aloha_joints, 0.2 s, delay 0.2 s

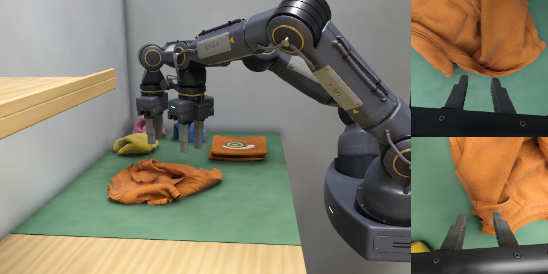R joints -14 64 11 34 -29 90 -149, 648 -71 890, 0 0 -100, 17 99 0, 40. L joints -5 42 29 78 -37 74 2, 525 55 903, 4 -4 -100, -64 -77 0, 34. Torso joints 401. Base. Camera 355 1081 1192, 13 -96 -25, -99 -12 -2
[-0.094, 0.738, 0.499, 1.363, -0.649, 1.296, 0.037, 0.31, -0.240, 1.114, 0.199, 0.598, -0.509, 1.565, -2.594, 0.36, 0.401, 0.000, 0.000, 0.000]

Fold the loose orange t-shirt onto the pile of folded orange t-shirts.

[-0.140, 0.697, 0.470, 1.478, -0.633, 1.228, 0.244, 0.31, -0.225, 1.160, 0.214, 0.563, -0.528, 1.556, -2.747, 0.36, 0.401, 0.000, 0.000, 0.000]
